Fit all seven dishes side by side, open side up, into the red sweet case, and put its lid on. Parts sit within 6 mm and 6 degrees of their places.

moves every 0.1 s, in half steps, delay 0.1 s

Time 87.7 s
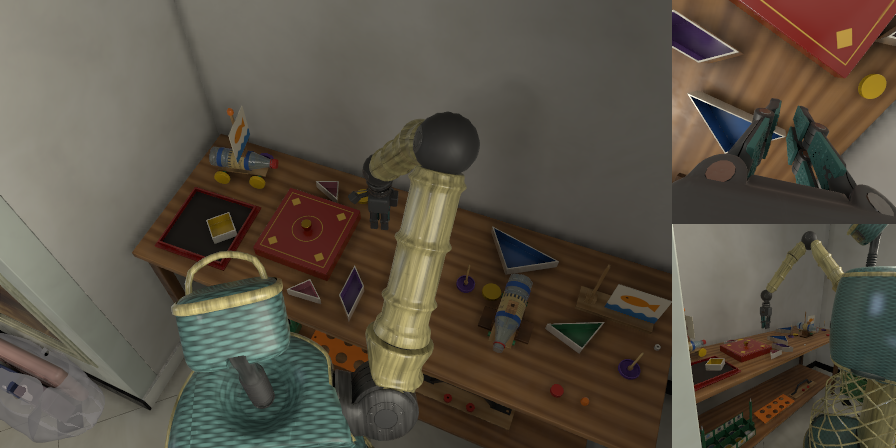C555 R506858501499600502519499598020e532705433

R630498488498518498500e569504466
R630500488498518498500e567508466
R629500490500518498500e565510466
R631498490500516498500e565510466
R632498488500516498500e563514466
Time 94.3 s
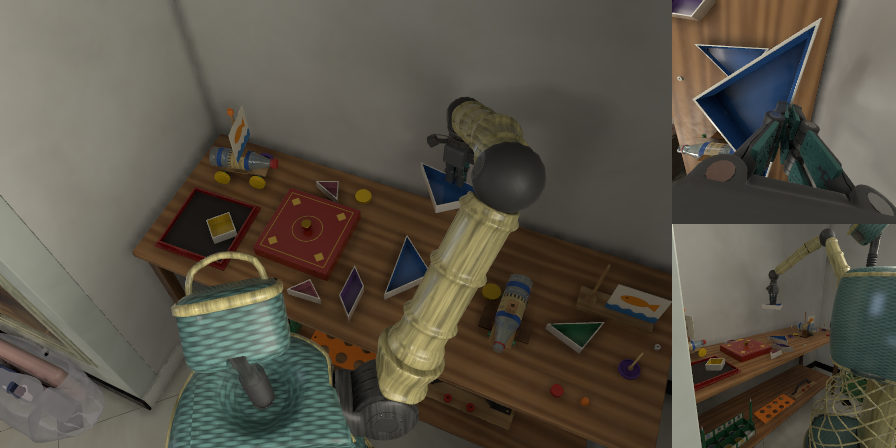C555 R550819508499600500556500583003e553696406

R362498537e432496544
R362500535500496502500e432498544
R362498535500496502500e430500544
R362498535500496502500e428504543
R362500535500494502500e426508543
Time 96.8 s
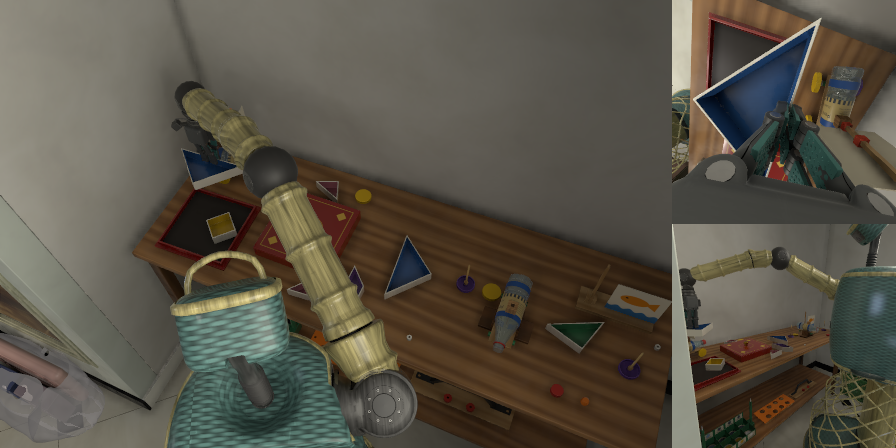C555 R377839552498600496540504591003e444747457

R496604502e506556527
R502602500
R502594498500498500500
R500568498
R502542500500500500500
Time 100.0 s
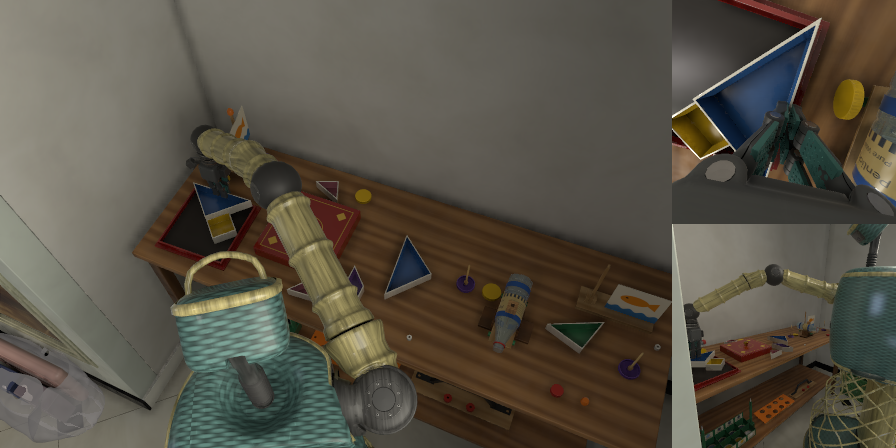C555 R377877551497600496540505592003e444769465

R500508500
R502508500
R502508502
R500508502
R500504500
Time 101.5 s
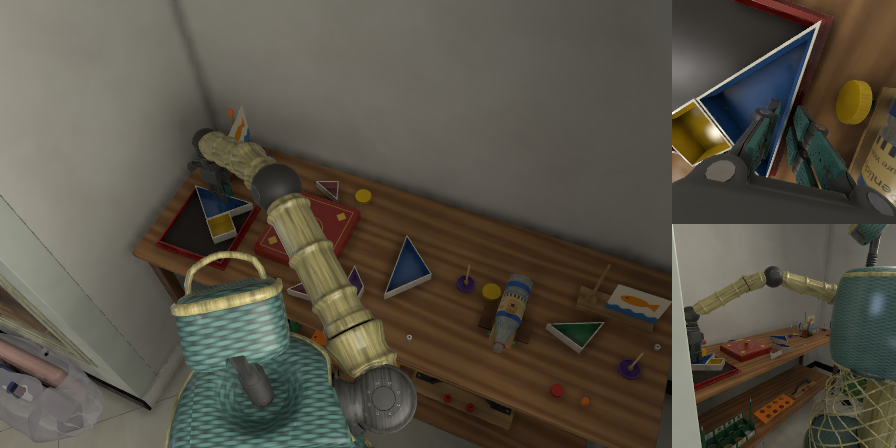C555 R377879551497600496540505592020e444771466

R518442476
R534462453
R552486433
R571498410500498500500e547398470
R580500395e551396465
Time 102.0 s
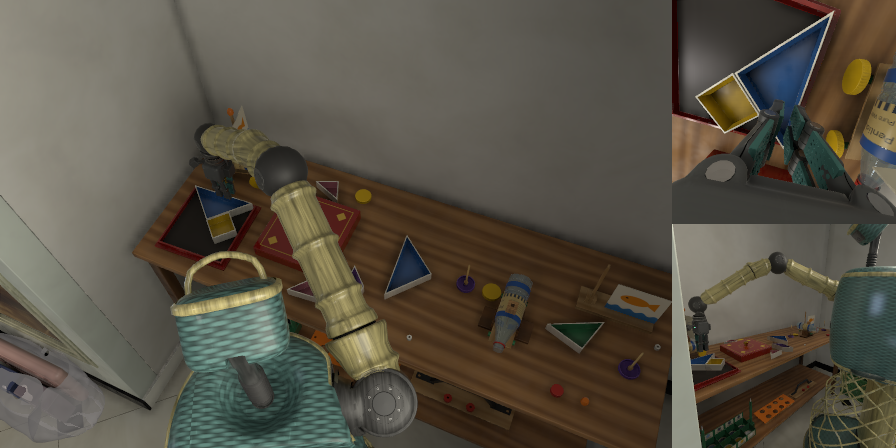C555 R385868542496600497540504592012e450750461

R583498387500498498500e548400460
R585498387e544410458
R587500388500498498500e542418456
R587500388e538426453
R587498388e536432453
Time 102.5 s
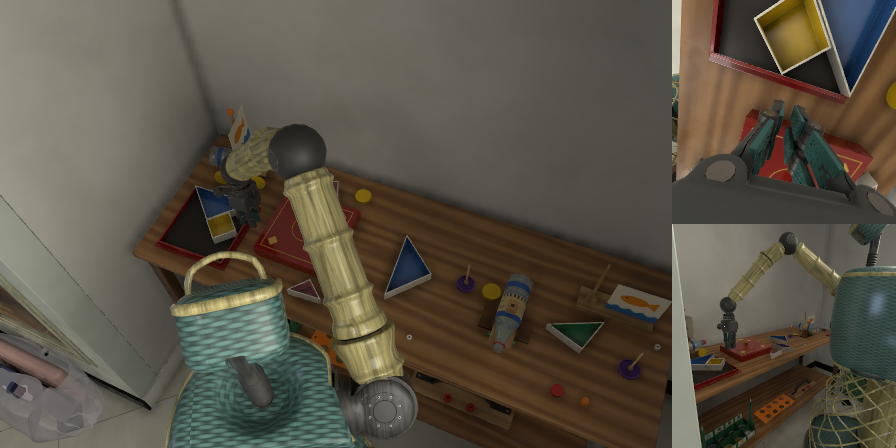C555 R407868512497600499538502593012e463723450

R587500388498498498500e534440455
R587500390e530444455
R585500389500498498500e526448454
R583500387e524452454
R583502389500498498500e520458456
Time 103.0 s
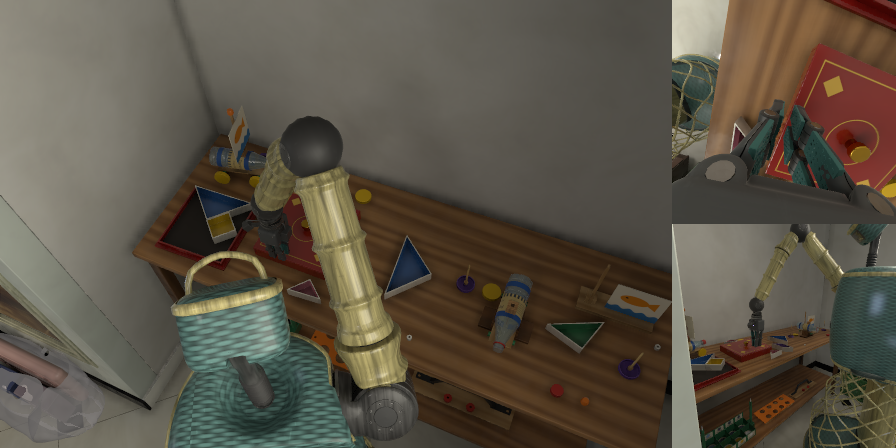C555 R430868482497600500536501593012e472706436

R573510404e511472467
R560518421e502486482
R541524446e492498495
R525522466e484506501
R511514485e486506503
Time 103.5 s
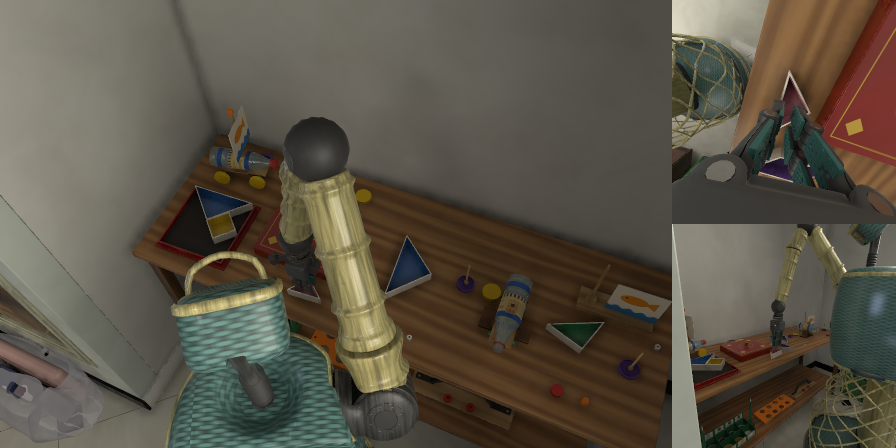C555 R448870459498600501536500593012e474699429

Re494502501
hold
hold
hold
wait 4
R486508505500498500500
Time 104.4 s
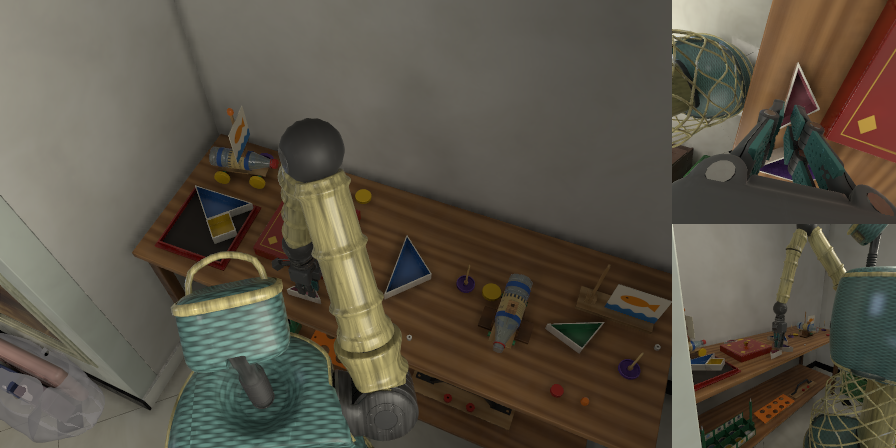C555 R450873456498600500536501593012e472700429

R473518510
R475526508
R484528504
R494532499
R500532500
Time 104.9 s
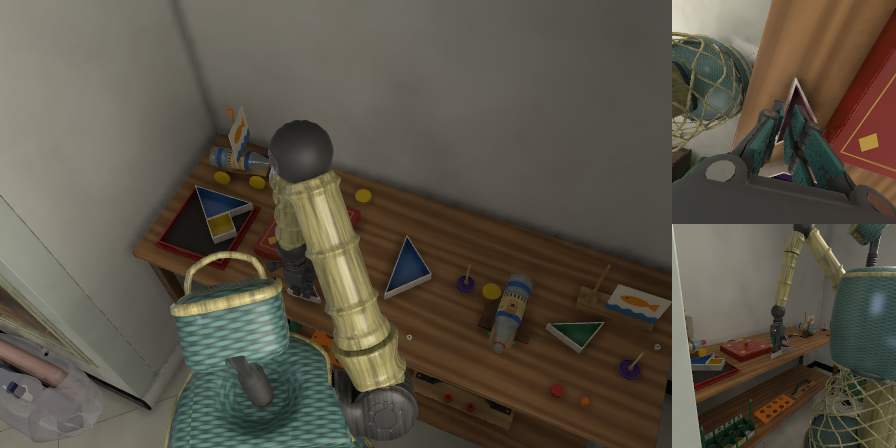C555 R445878458498600500535501594012e466705432

R500526502
R500516500
R498508500
hold
R500500500
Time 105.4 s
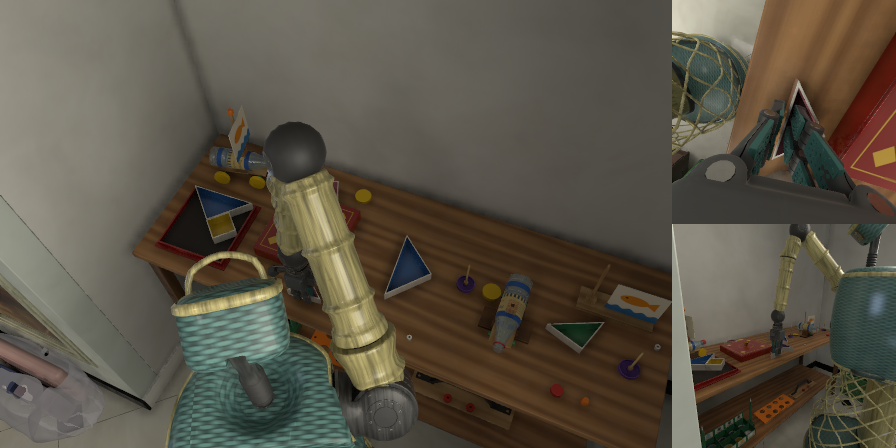C555 R445884458498600500535501594012e463709436

R502498500500500498488
hold
R498500498
hold
R500500500
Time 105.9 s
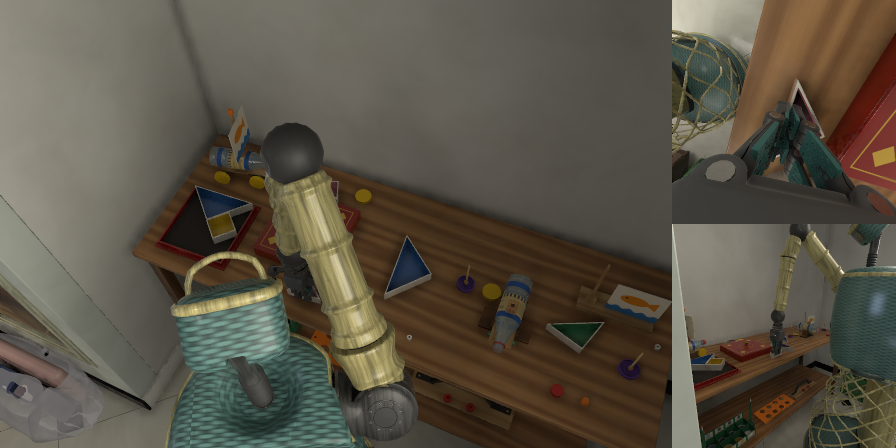C555 R445884458499600500535500594003e462709436

hold
hold
R500482500e517486492
R500460500
R500432500
R500416500500498500500
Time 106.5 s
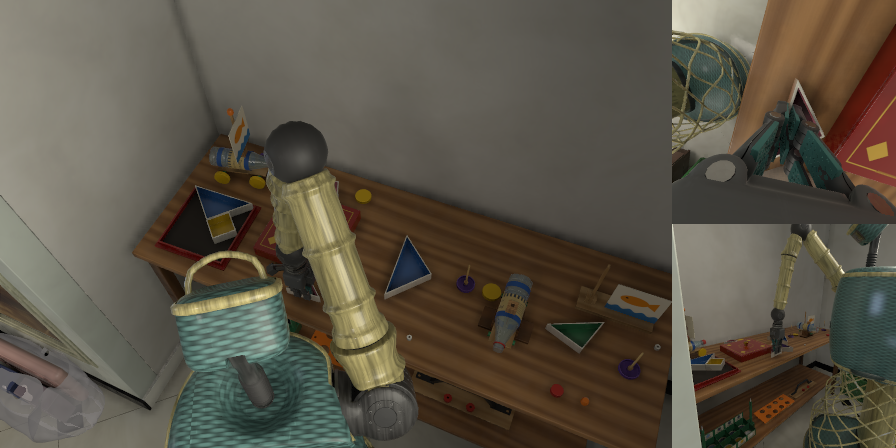C555 R445880458499600500535500594003e465706433

R493426509500492500500
R484450523500486500500
R467476547500472500500e531502515
R451492570500458500500e526524543
R439500591500446500500
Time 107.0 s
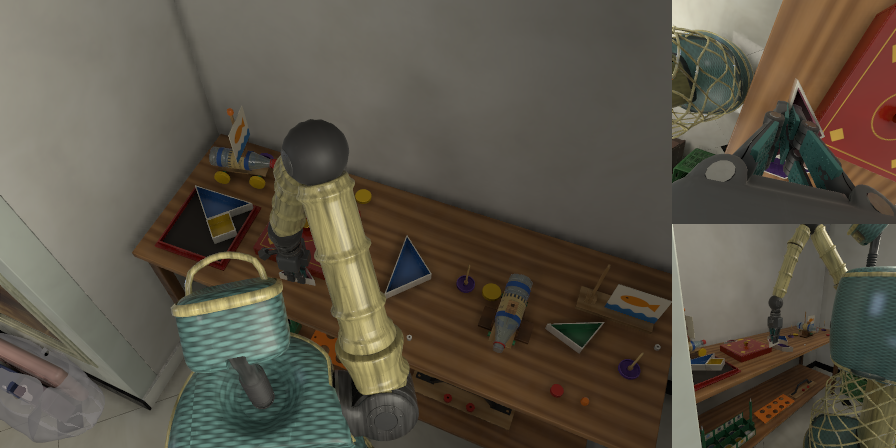C555 R443864461499600501527500596003e475697426

R428502604502436502500
R424500607502432502500
R424500609502430500500e525570577
R424500609502430500500e523578576
R424502609502432502500e515582574
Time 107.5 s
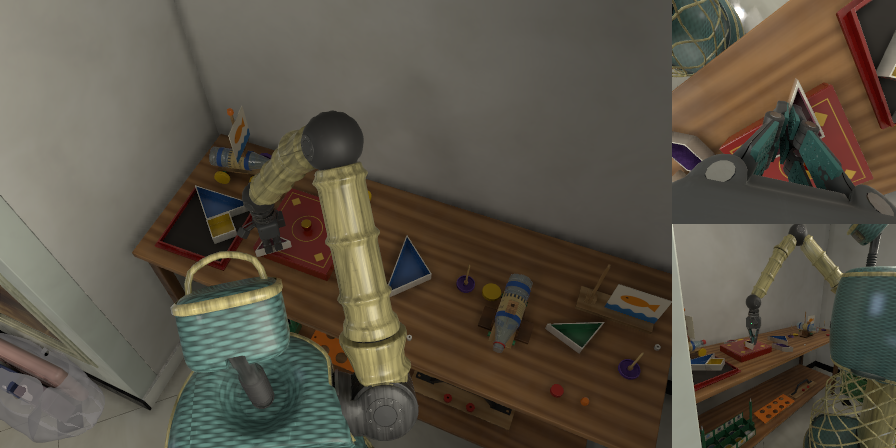C555 R422864491499600500464500593003e481712445

R422500609504432502500e506586569
R424502605504432502500
R433514592502440502500
R443526577502452502500
R459532552502466502500
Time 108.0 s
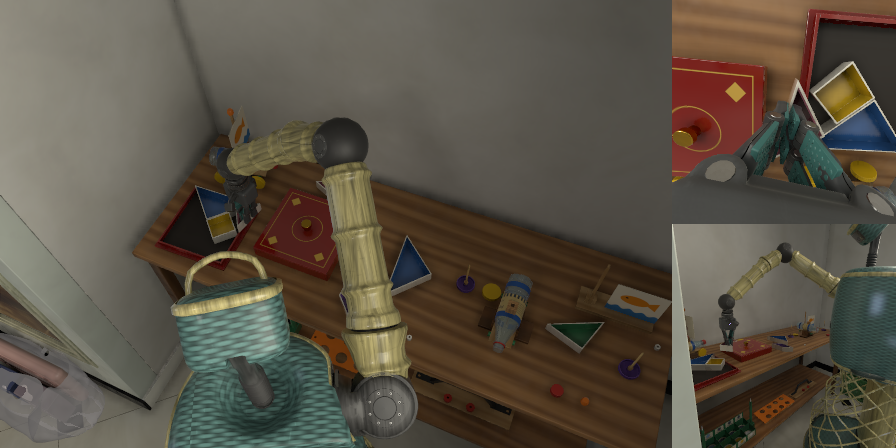C555 R403865519499600500417499555003e482736463

R475530530502478500500e488548521
R489516513
R494506501
R496498500502500502500
hold
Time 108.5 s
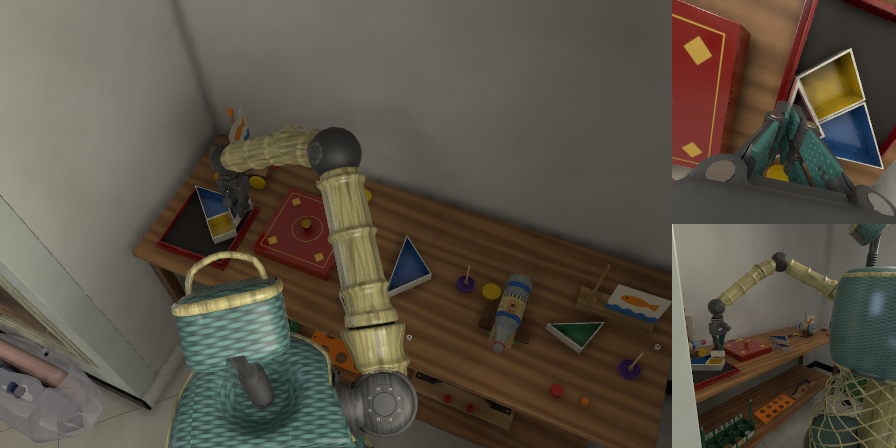C555 R396870528498600500408498539003e479747468

hold
hold
R504500500
R506504503
R506508503498502498500
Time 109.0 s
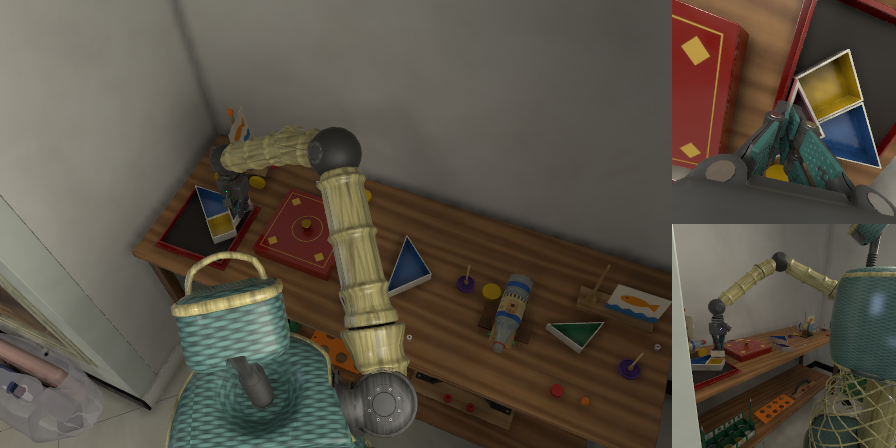C555 R396871528498600501408498539003e479747468

R504510502
R500510500500500500500
R498510498
R498510500
R496510502
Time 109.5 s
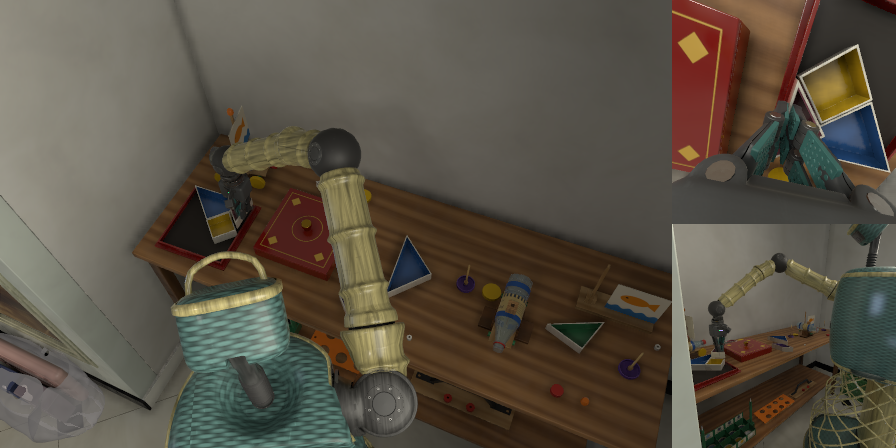C555 R397873528498600500408498540003e478749469

R496510502
R496510500
R496508500
R496508500
R498510500
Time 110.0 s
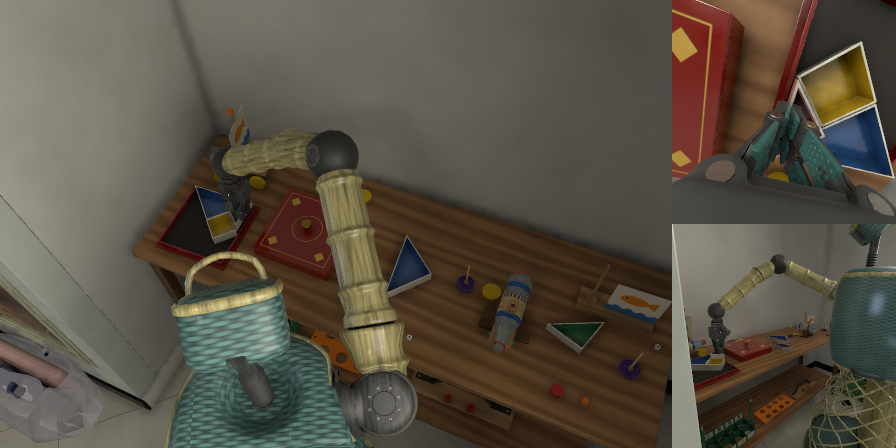C555 R396876528498600500408498540003e477751469

R500510500
R500510500
R500510500
R502510500
R502510500
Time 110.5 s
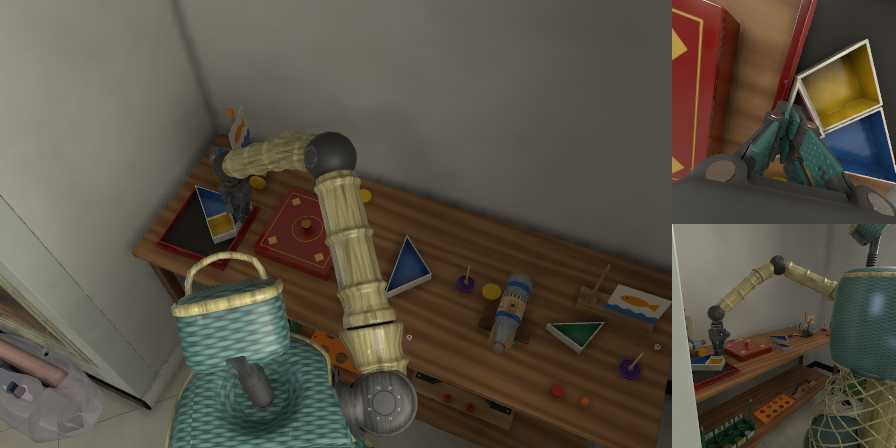C555 R396879528498600500408498540003e476752470

R502510500
R500508500
hold
hold
hold
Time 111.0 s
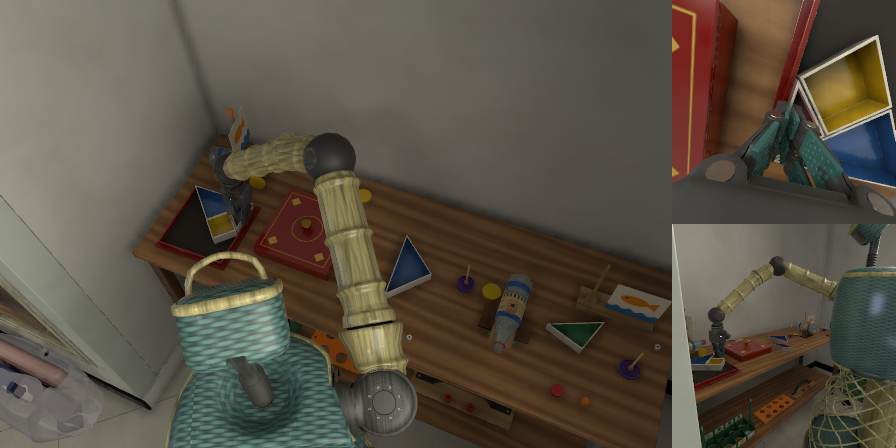C555 R396881529498600500408498540003e475754470

R500502500500500500510
R500502500500500500506
R500500500
hold
R500484500e510496501
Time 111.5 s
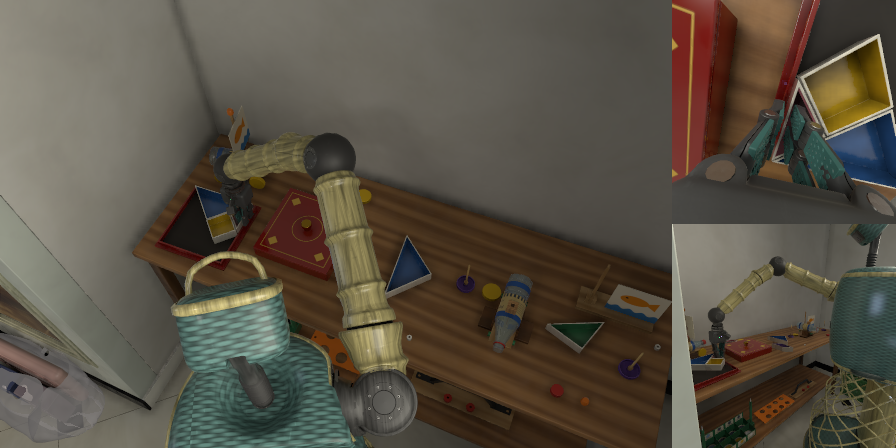C555 R396882529498600500408498540012e475754470

R500460500
R508442503500496500500
R516436505500490500500
R535450515500480500500
R560478526500468500500e562500508
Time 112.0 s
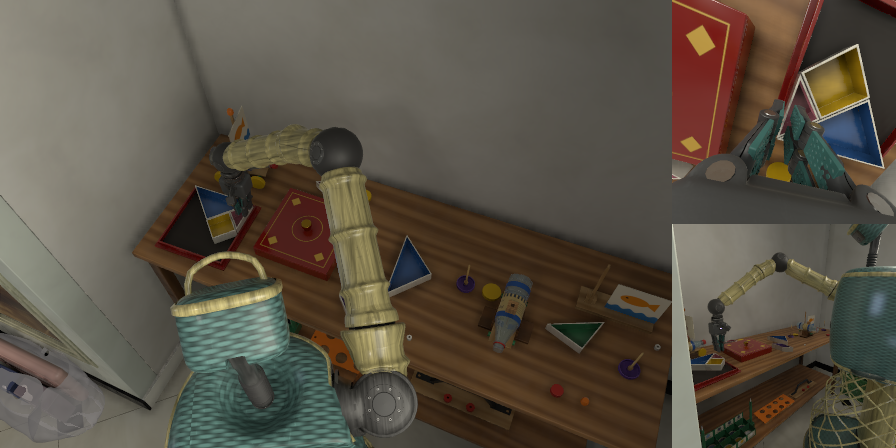C555 R399869530498600500406498535012e480748469

R585498536500456500500e581518516
R604502544500446500500e595522515
R614500549500440500500e601528513
R618500549500440500500e600530509
R618502551500440498500e594532505
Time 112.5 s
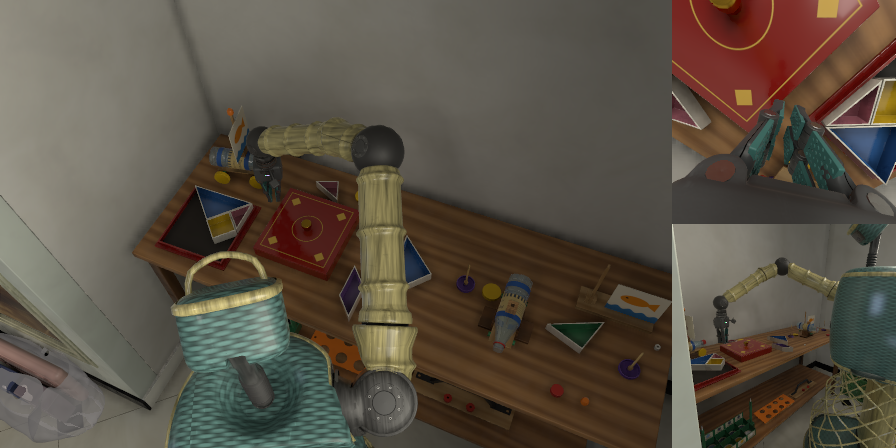C555 R422868540498600500400498494012e502751472

R618502549502438498500e592532501
R610504546502442500500
R595514539500450500500
R569520531500462498500
R542522520500476498500
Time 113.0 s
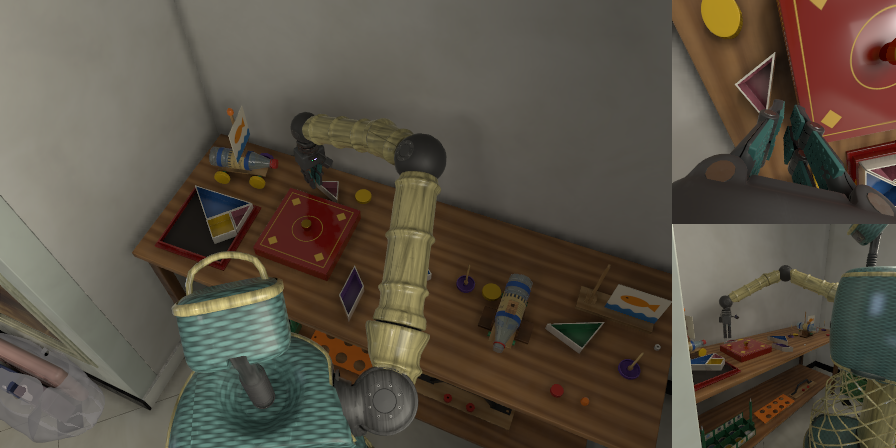C555 R454870554498600500420498441012e525760472

R521516510500488500500
R508508503
Re504504500
hold
hold
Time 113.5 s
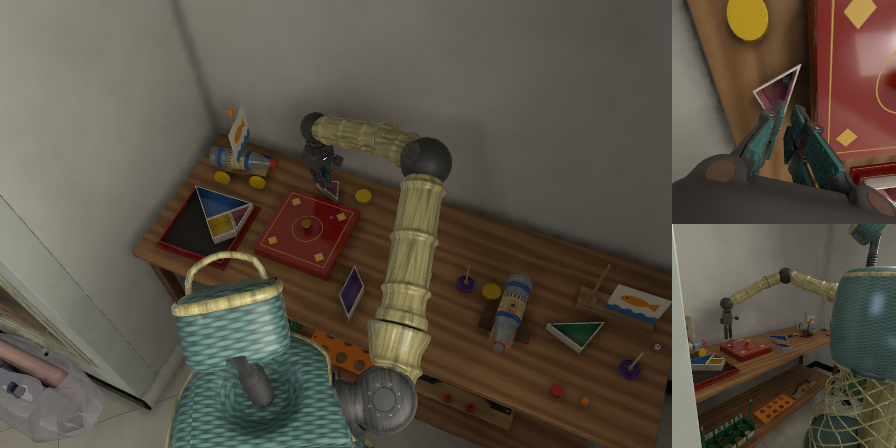C555 R459873556498600500425498434012e529764473

R496500500
hold
hold
R500498498
R505502492500498498500
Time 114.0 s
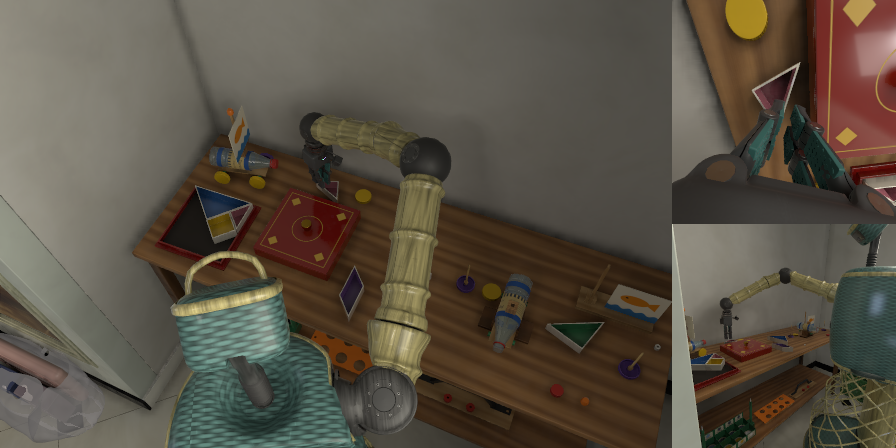C555 R458873556498600500425499434012e529764473

R514508483
R516516479502500498500
R511522485
R505528492
R504532498e501524508
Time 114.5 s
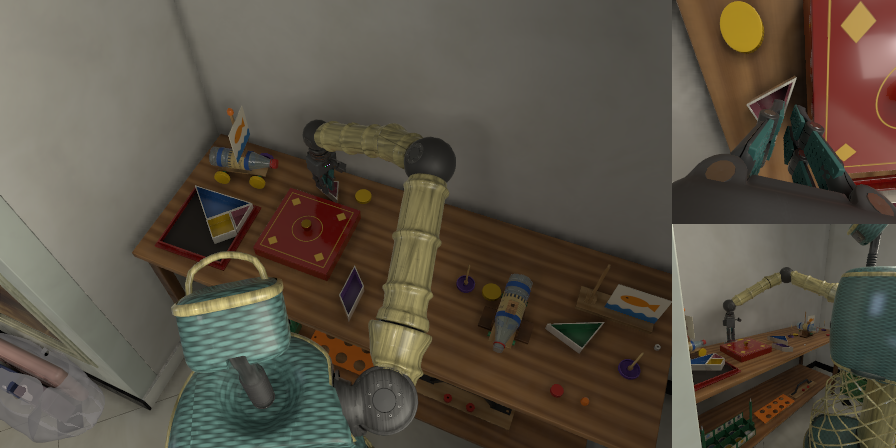C555 R461876552500600501425500434012e531763472

R502528500
R502522498
R500512498
R498504500
hold
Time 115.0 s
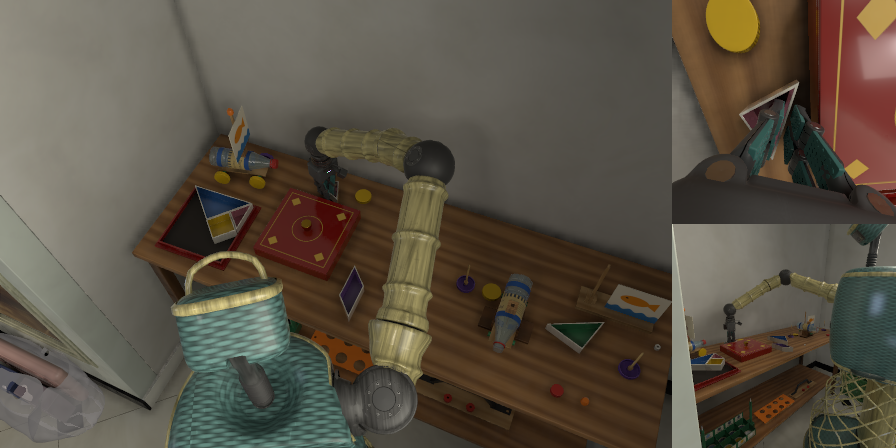C555 R461883552500600501425500434012e531767473

R500500500500500500488
hold
hold
hold
hold
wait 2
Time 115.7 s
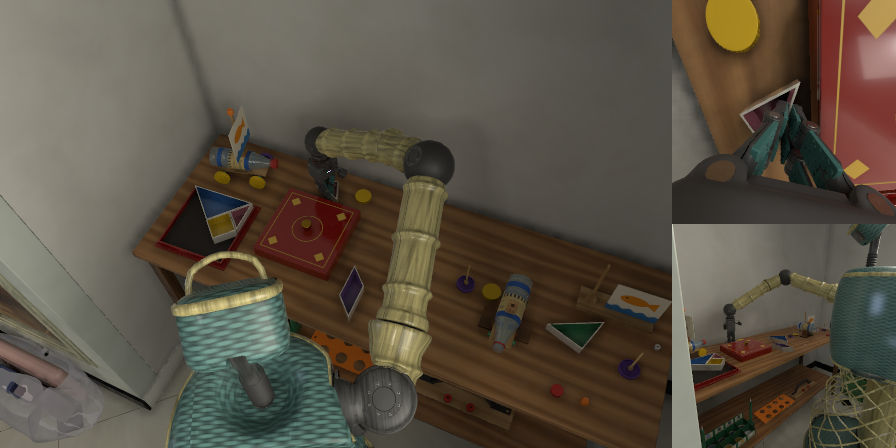C555 R461883552500600501425500434003e531767473

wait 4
R498498500
hold
hold
hold
R498480500
R498458500
R500430500e509464487
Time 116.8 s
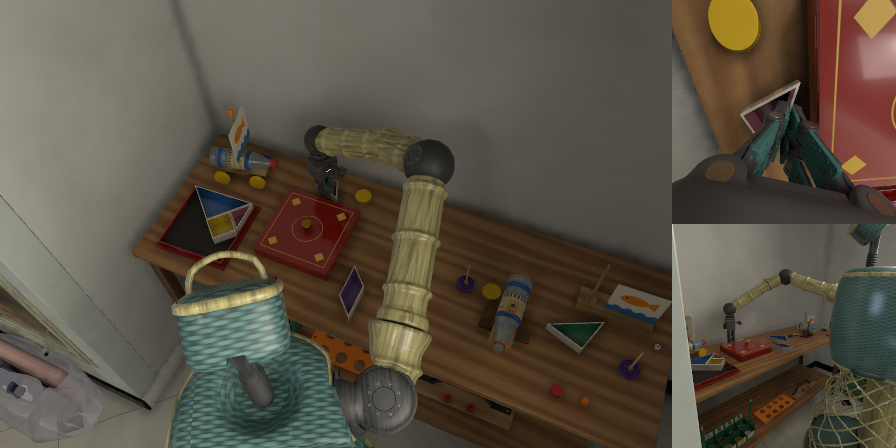C555 R461881552500600501425500434003e531766473

R498416498e512460483
R488424495e503464486
R475450490498496500500
R450474481498494498500
R426492473500492498500
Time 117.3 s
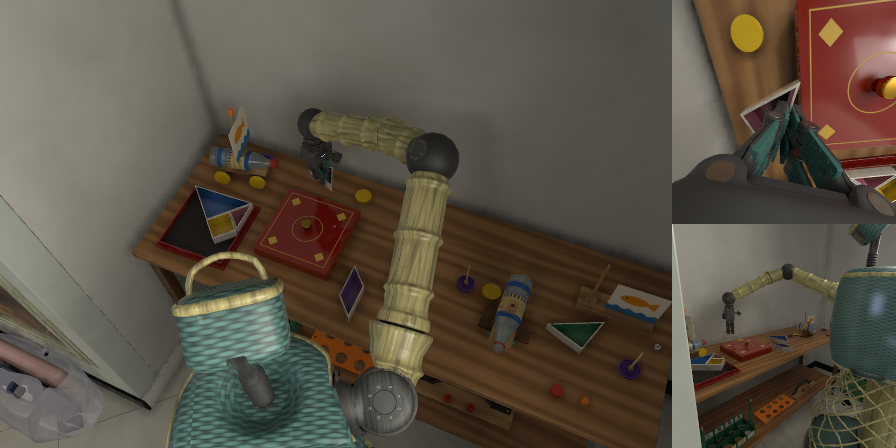C555 R457863550500600500426500432003e532757469

R403498465502488500500e447492511
R387498459500486500500e439498512
R382500455500484500500e429496511
R382500455500484500500e425496509
R382498455500486500500e425502509
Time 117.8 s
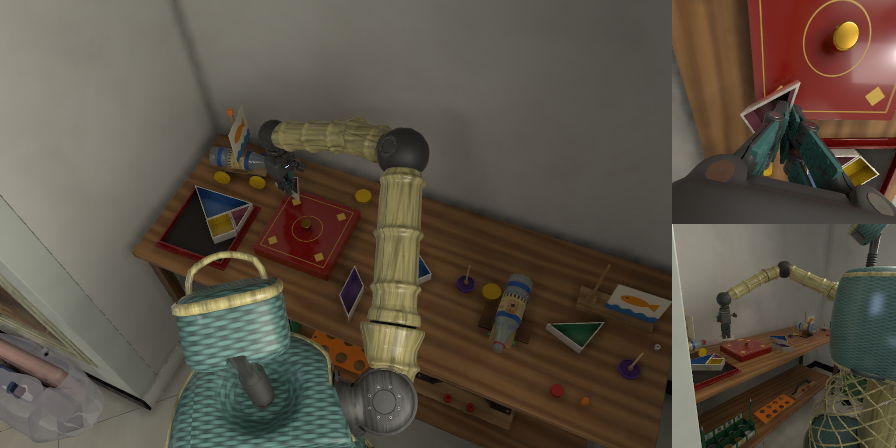C555 R432863541501600501434501425003e516754472

R381498457500486500500e421504507
R379500457500484502500e417504504
R378500454500484502500e415506502
R380498455502486500500e414508500
R382498455502486500500e414512498
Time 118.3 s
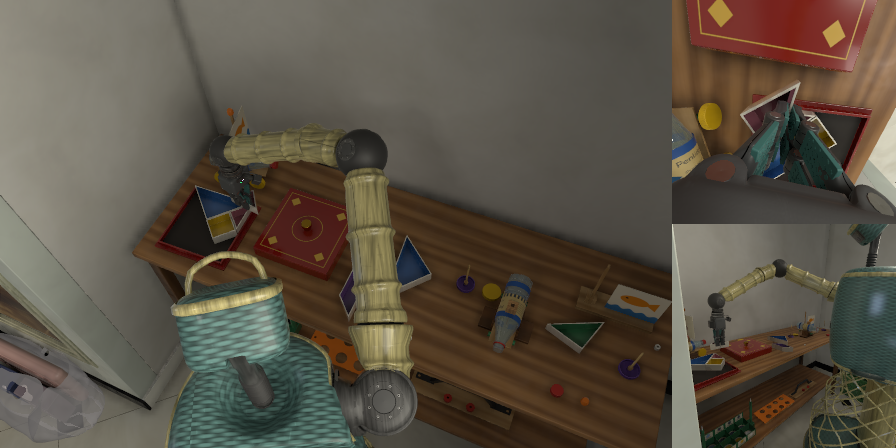C555 R396863527501600501447501415003e493755473

R384498455500486500500
R385502457500486502500
R397512462500488502500e420524493
R418524470502490500500e434532496
R444530479502492500500e452526496
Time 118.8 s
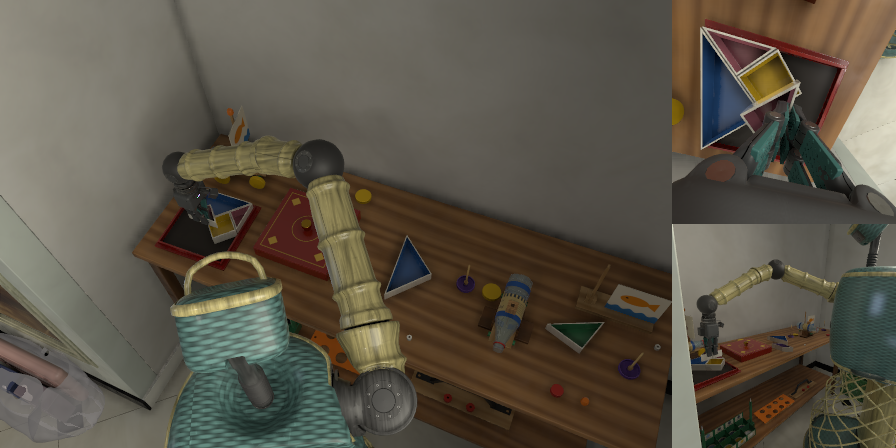C555 R366865516501600501457501410003e469759471

R465526487500494502500
R485516493
R496506498
hold
hold
hold
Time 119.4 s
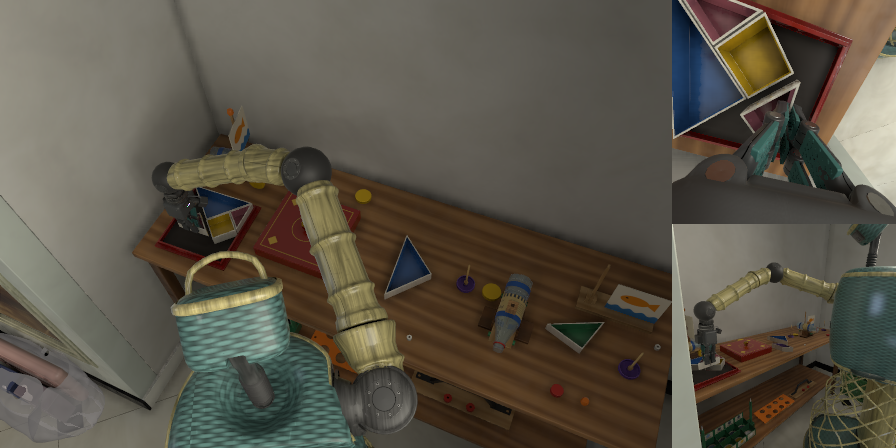C555 R359870514500600501461501408003e461764471

R502498500
hold
R502498500
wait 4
R502500500
hold
hold
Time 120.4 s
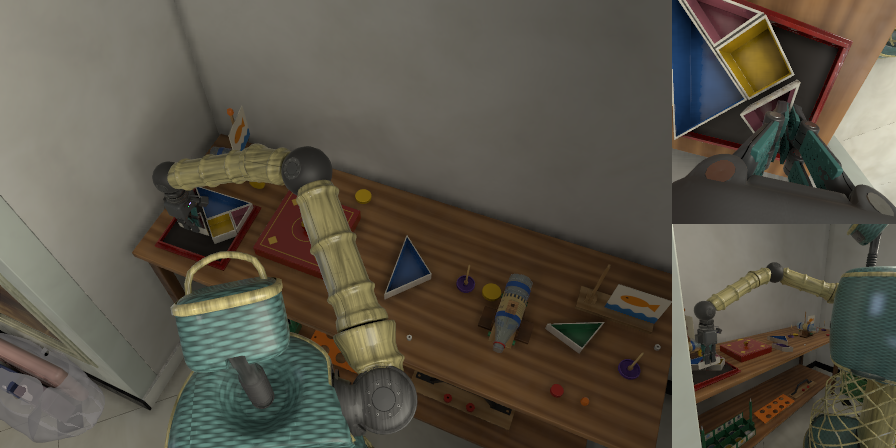C555 R360870514500600501461501408003e462764471

hold
R498502500
R498506500
R500510500
R500510500500502500500
R500510500
R500510500
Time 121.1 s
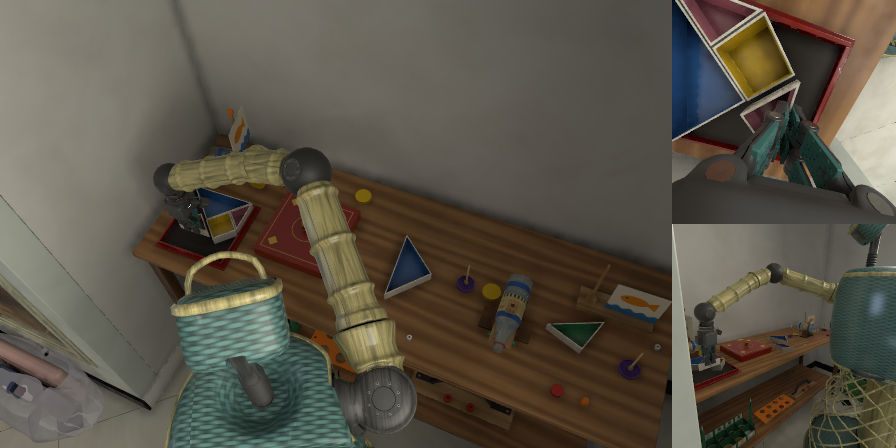C555 R360872514500600501460501408003e461765471

R500510500
R502510500
R502510500
R502510500
R502510500
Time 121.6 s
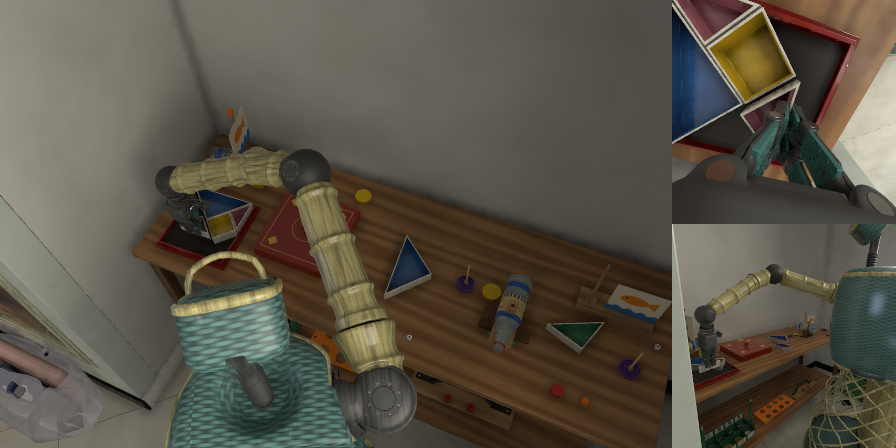C555 R360875514500600501460501408003e461767471

R502510500
R502510500
R500510500
R500510500e500512504
R500510500
